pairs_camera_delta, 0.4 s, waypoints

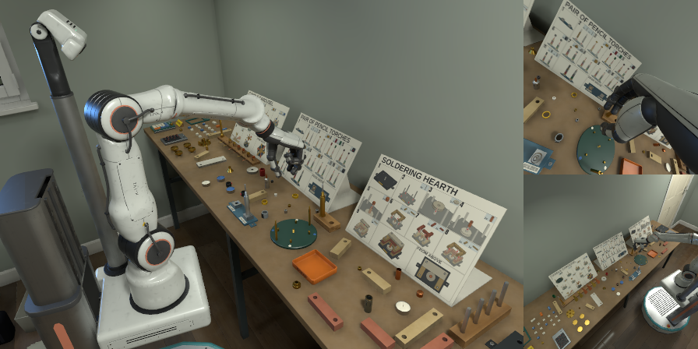R 83 -15 1295, 7 87 49, 87 -29 39, 31, tips 21 40 177, 34 93 178, 9 93 178, -14 57 93, -30 55 84. Base. Camera 827, -7 -88 -48

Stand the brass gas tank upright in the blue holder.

position x=+73 y=-2 z=-10 rotation rx=-2.1 ry=-22.3 rz=-12.9 grip=+1 thumb thumb_x=+0 thumb_y=+0 thumb_z=+0 index index_x=+0 index_y=+1 index_z=+0 middle middle_x=+0 middle_y=-1 middle_z=+0 ring ring_x=+0 ring_y=+0 ring_z=+0 little little_x=+0 little_y=-1 little_z=-1 | base forward=+0 left=+0 turn_left=+0.0
